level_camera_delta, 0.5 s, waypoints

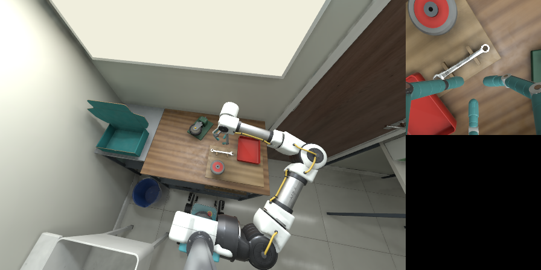R 124 804 409, 0 100 0, -29 0 96, 34, tips 0 -23 199, 20 12 200, -20 12 200. Camera 968, 0 87 49, 100 0 0

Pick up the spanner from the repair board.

R527529474500548500501t500500501i500500500m500500500
